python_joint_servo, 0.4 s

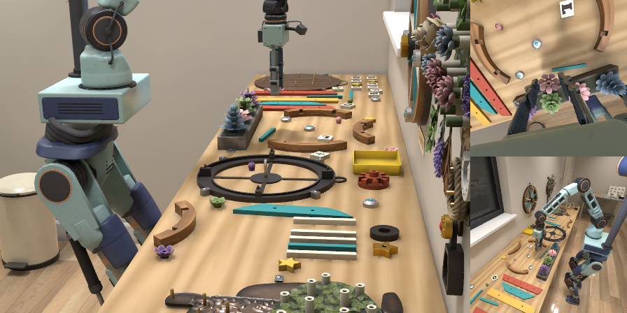R joints -29 35 11 97 -9 48 50, 443 314 938, 1 0 -100, -11 -99 -1, 49. Torso joints 372. Base. Camera 647 -1826 1368, -15 95 -29, 99 15 -3
arm.servo_j([-0.505, 0.608, 0.196, 1.696, -0.151, 0.843, 0.874])
arm.gripper.move(0.049)
torso.move(0.372)
base.move(0.000, 0.000, 0.000)

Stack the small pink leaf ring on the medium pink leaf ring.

arm.servo_j([-0.440, 0.408, 0.222, 1.989, -0.130, 0.756, 0.792])
arm.gripper.move(0.047)
